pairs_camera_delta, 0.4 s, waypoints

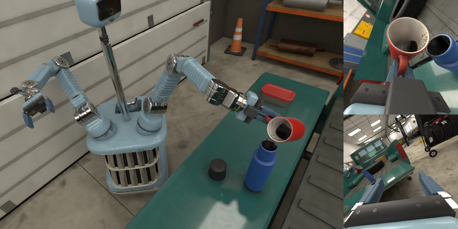R -551 11 885, 58 58 -57, -77 63 -13, 94. L 352 16 720, 91 42 0, -38 82 44, 18. Camera 815, -6 -73 -68

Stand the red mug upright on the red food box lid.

R: position x=+0 y=+0 z=+0 | L: position x=+33 y=+17 z=+40 rotation rx=-13.9 ry=-16.1 rz=+18.5 grip=-18
